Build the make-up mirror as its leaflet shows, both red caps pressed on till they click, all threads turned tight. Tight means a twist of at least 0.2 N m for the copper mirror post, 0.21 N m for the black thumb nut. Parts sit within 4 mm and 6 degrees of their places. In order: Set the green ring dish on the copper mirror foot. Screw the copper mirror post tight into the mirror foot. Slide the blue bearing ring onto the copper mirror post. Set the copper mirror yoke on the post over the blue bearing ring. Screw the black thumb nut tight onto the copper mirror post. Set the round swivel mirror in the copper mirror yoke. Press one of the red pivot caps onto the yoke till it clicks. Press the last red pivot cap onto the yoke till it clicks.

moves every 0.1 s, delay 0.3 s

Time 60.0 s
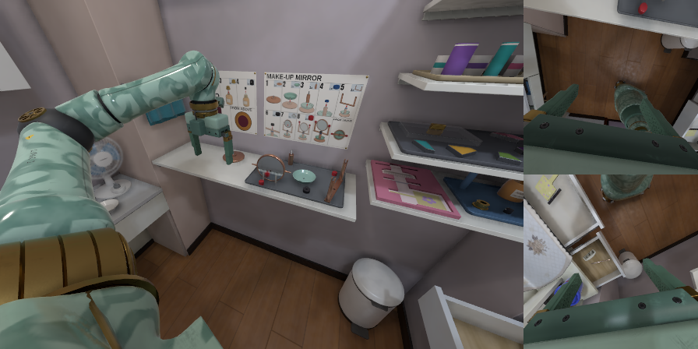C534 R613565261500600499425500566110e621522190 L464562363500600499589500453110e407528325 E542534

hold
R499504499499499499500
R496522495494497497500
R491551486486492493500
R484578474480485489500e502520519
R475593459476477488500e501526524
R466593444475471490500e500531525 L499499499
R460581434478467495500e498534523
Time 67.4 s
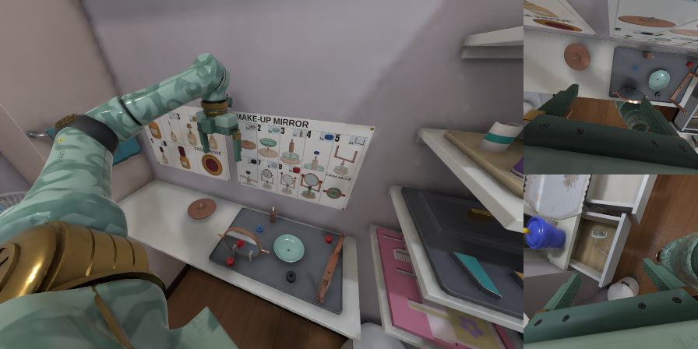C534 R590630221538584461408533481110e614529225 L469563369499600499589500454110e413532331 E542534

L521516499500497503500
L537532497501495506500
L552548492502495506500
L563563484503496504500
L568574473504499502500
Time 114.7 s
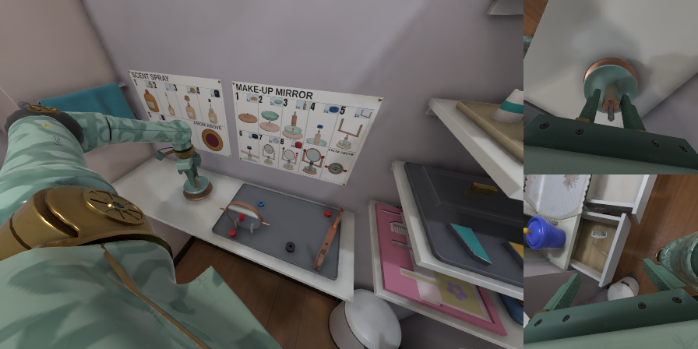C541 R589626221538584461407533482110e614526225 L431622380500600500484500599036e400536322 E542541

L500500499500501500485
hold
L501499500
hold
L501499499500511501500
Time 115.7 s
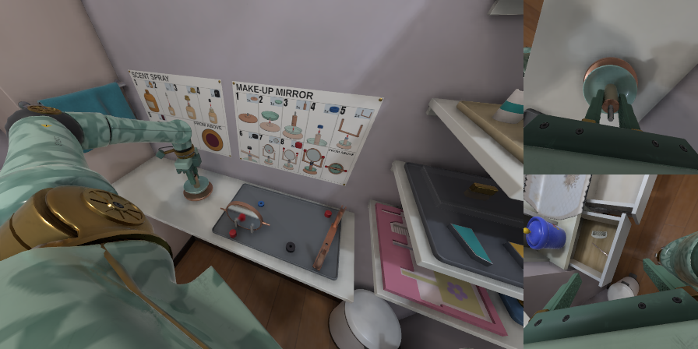C541 R589626221538584461407533482110e614526225 L431622380500600500523500597025e400537322 E542541

L500501499501553501500
L500501499501553501500
L500501499500553500500
L500501498500553501500
L500501498500553501500
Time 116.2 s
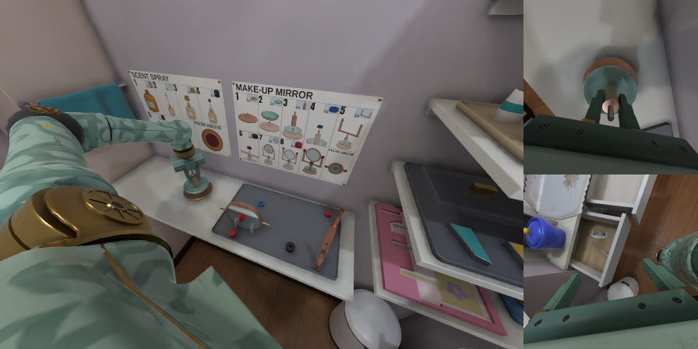C541 R589626221538584461407533482110e614526225 L431622381500600500590500544025e400537322 E542541

L500501498500553501500
L499501498500553501500
L499501499500553501500
L499501499500552501500
L499501499501553501500
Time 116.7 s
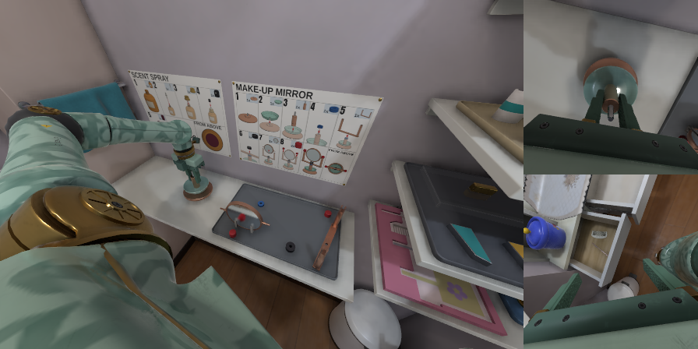C541 R589626221538584461407533482110e614526225 L431622381500600500586500449025e400537322 E542541

L499501499501553501500
L499501499501552501500
L498501499501553501500
L498501500501553501500
L498501500501553501500
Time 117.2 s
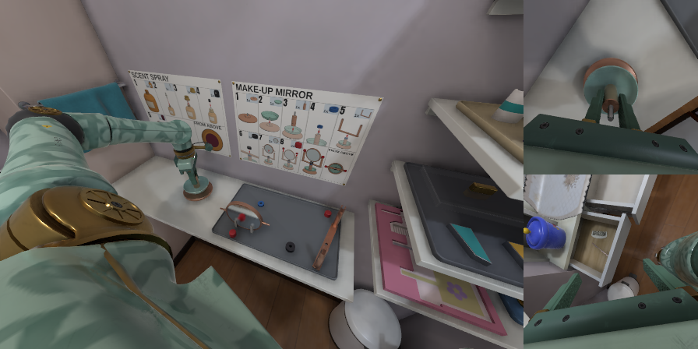C541 R589626221538584461407533482110e614526225 L431622380501600500506500400025e400537322 E542541

L498501500501553501500
L499501500502552501500
L499501500502552501500
L499501500501552501500
L499501500501552501500
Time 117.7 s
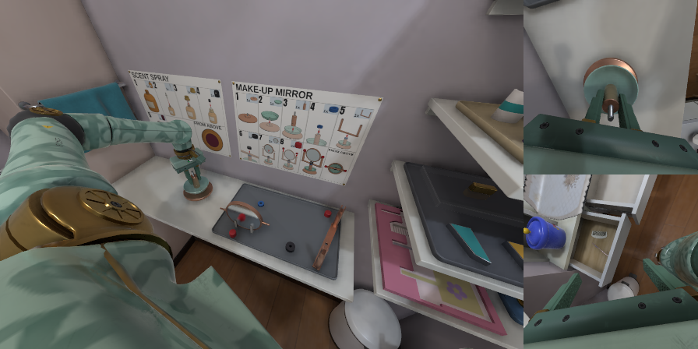C541 R589626222538584461407533482110e614526225 L431622380500600500414500448025e400537323 E542541

L499501500500552501500
L499501500500552501500
L499501500500541501500
L500501500500520501500
L500501500500493500511
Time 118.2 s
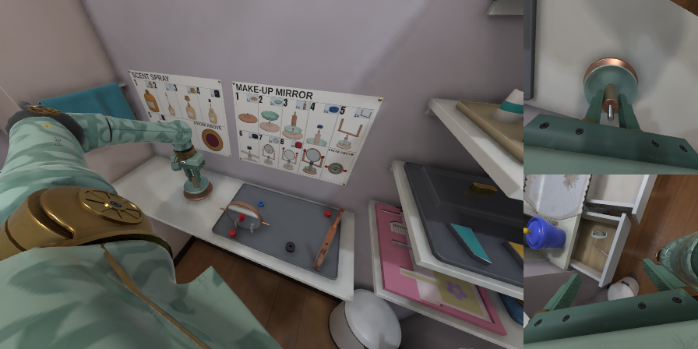C541 R589626222538584461407533482110e614526226 L431622380500600500406500533025e400537322 E542541

L500500500500468500500
L500500500500452500500
L500499500500448500500
L499499500500448500500
L500499500500448500500
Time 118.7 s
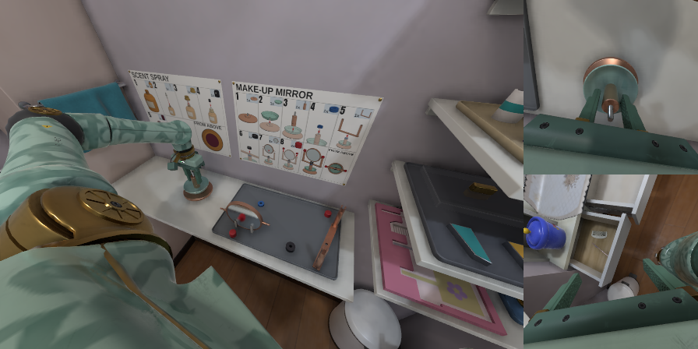C541 R589626221538584461407533482110e614526225 L431622380500600500404500529036e400537322 E542541

L500499500500448500500
L500499499500448500500
Re500500499 L500499499500448499500e498502499
L500499500500448499500
L500499500500448500500
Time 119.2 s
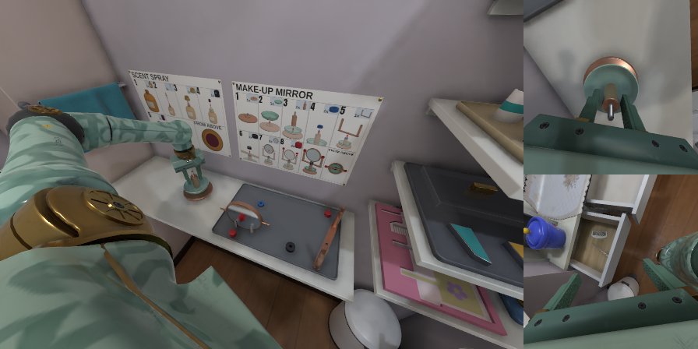C541 R589626221538584461407533482110e614526225 L431622381499600500423500437036e400537322 E542541

L499500499500448500500
L500500499500447500500
L500499500500448499500
L500500500500448499500
L500500500500448500500
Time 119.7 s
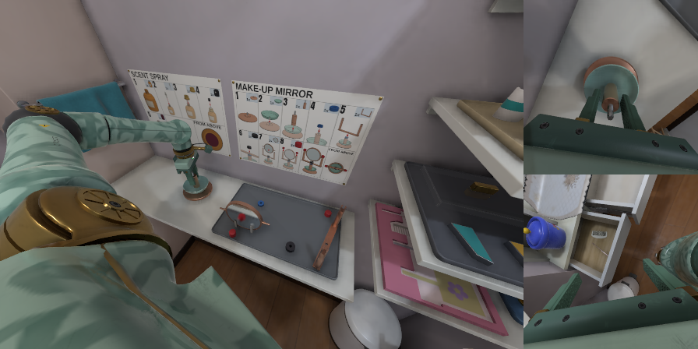C541 R589625221538584461407533482110e614525225 L430622380499600500510500400036e400536322 E542541

L500500500500448500500
L500499499500448499500
L500499499500448499500
L500499500500448499500
L500500500500448499500
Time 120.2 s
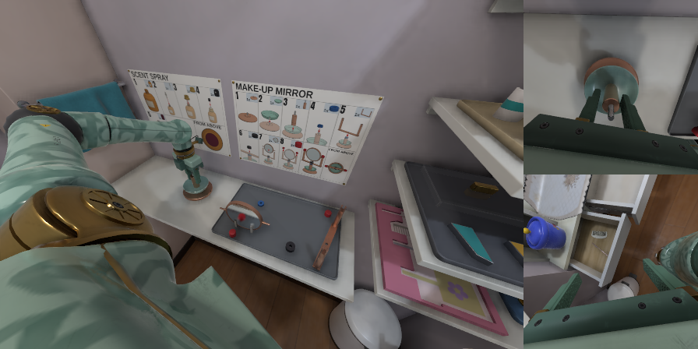C541 R589625221538584461407533482110e614525225 L430622380499600500588501453036e400536322 E542541

L500500499500448499500
L500500499500448500500
L500500500500448500500
L500500500500448499500
L500499500500448499500
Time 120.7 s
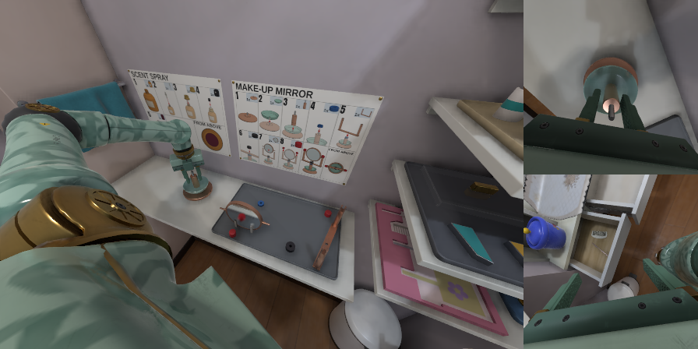C541 R589625221538584461407533482110e614525225 L430622380500600500588500547036e400536322 E542541

L500499499500448500500
L500499499500448500500e498503500
L500500500500459499500
L501499501501480499500
hold
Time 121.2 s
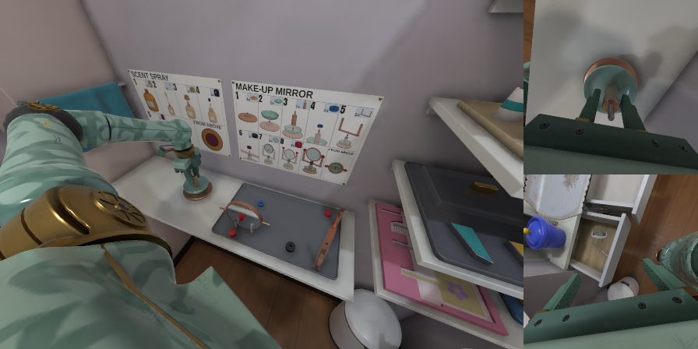C541 R589626221538584461407533482110e614525225 L430622380499600500500500600036e400536322 E542541

hold
hold
L499500499500500500485
hold
hold
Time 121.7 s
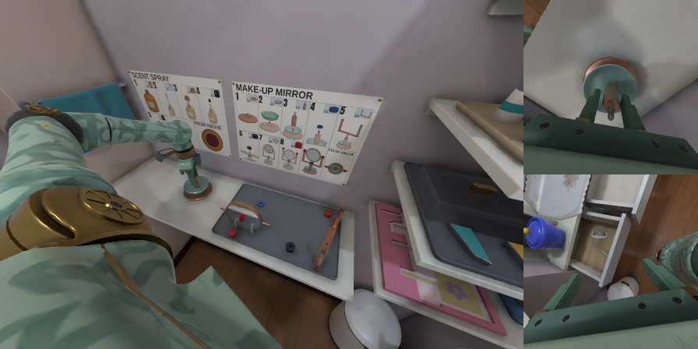C541 R589626221538584461407533482110e614526225 L431622381500600501482499598036e400537322 E542541

hold
L500500499500512500494
L500500499499533501500
L500500499499547501500
L500501499500552500500
L499501499500552500500
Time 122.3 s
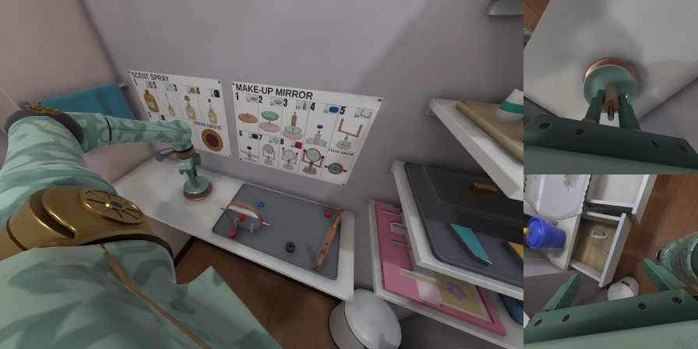C541 R589626221538584461407533482110e614526225 L431622380500600500489500599025e400537322 E542541

L499501499500552500500
L499501499500552501500
L499501499500552501500
L499501499500553501500
L499501499500552500500
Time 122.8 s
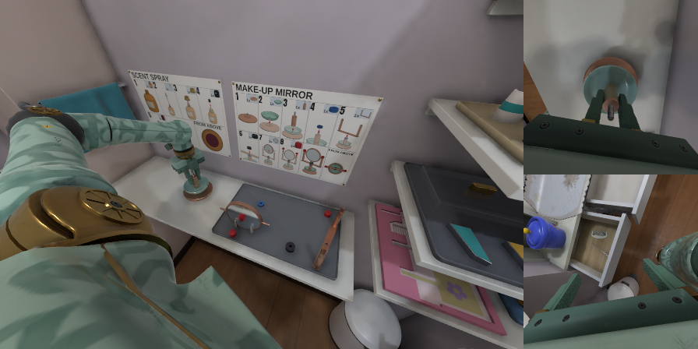C541 R589626221538584461407533482110e614526225 L431622381500600500580500560025e400537322 E542541

L499501499500552500500
L499501499500553501500
L499501499500553501500
L499501499500552500500
L499501499500552500500
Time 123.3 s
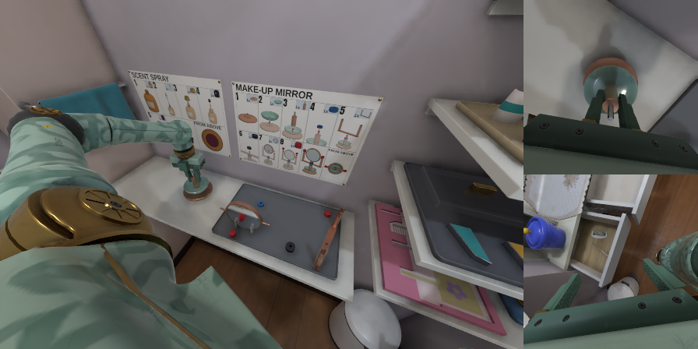C541 R589626221538584461407533482110e614526225 L431622381500600500597500476025e400537322 E542541

L499501499501552500500
L499501499501552500500
L499501499500552501500
L498501499500552501500
L498501499501552501500
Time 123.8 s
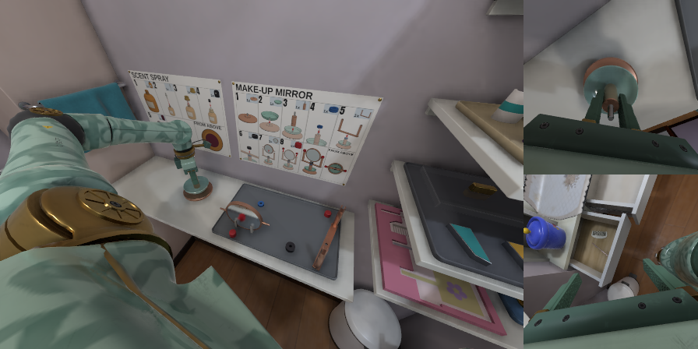C541 R589626221538584461407533482110e614526225 L431622380500600500534500406025e400537322 E542541

L498501500501552501500
L499501500501552500500
L499501500501552500500
L499501500501552500500
L499501500501553500500
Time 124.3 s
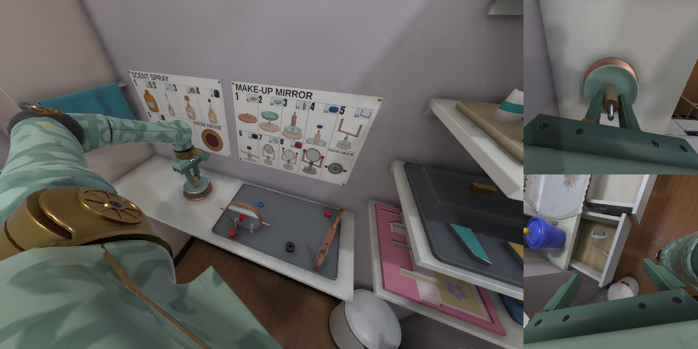C541 R589626222538584461407533482110e614526225 L431622380500600499441499419025e400537322 E542541

L500500500500489500500
hold
hold
hold
hold
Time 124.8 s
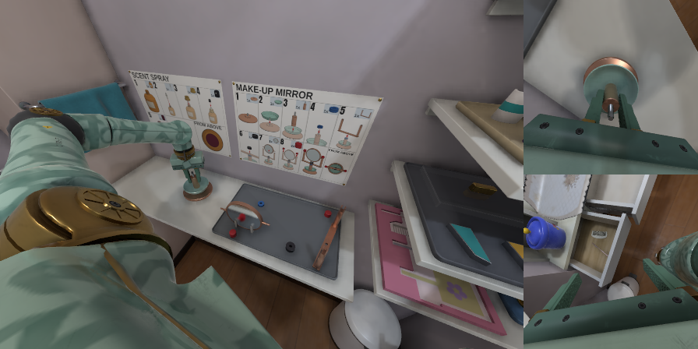C541 R589626222538584461407533482110e614526226 L431623380500600499405500468025e400537323 E542541

L500500500500500500490
hold
L500500500500502500500
L500501500500508500500
L500502500501515499500
L500502501501519499500
L500502501501520500500
L500502501501520500500
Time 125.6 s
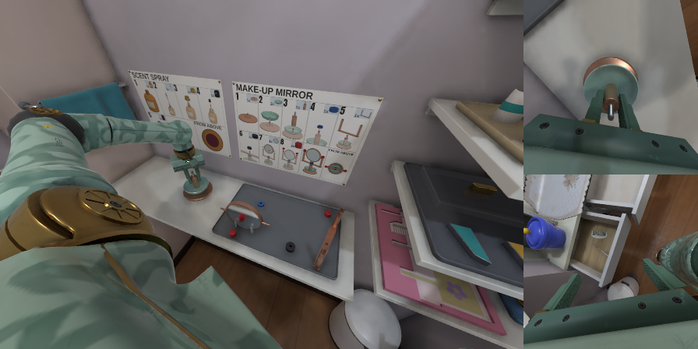C541 R589626222538584461407533482110e614526226 L431623380500600499408499460025e400537323 E542541

L500502501500518500500
L500502500500512499500
hold
hold
hold
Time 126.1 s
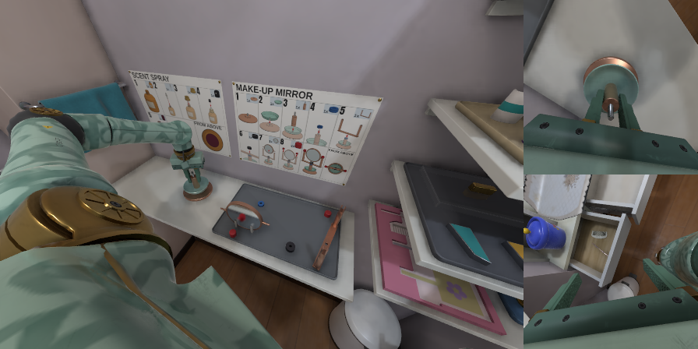C541 R589626222538584461407533482110e614526226 L431623381500600500400500494025e400537323 E542541

hold
hold
hold
L500501500
L500500500500501500511
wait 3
L501498499
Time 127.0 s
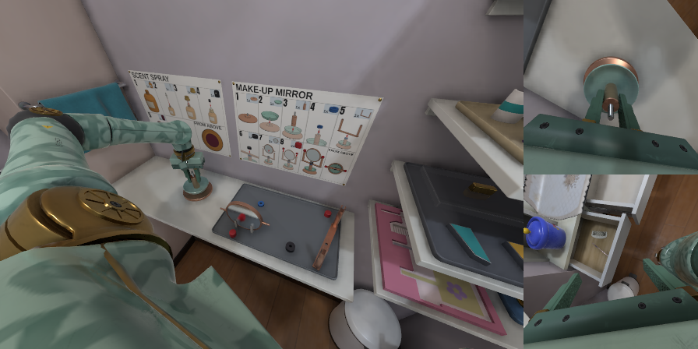C541 R589626222538584461407533482110e614526225 L431623381500600500400500495034e400537322 E542541

L500493500
L500484500
L501471499
L503461498
L511464496500499500500
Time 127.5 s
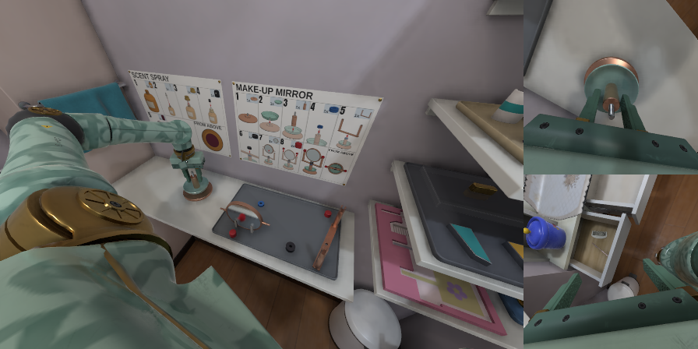C541 R589626221538584461407533482110e614526225 L431621381500600500400500496036e400536322 E542541

L521474493500498500500
L533489490500496500500
L543503487499495500508
L548511485499495500500
L549513484500495499500
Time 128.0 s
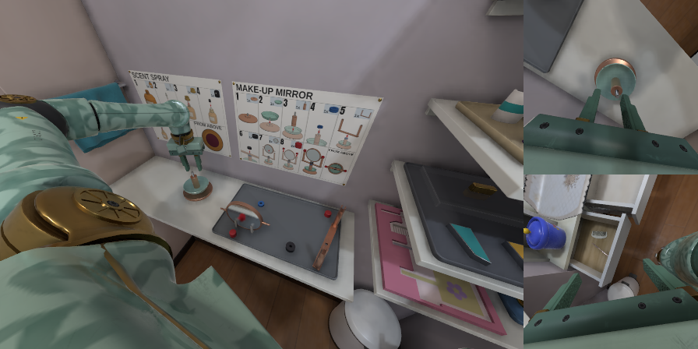C541 R589626222538584461407533482110e614526226 L436605379500600500400500495036e398531320 E542541

L549514484500494499500
L549514484500494500500
L549514484500495500500
L550514484500495499500
L550514484500495499500e532527514
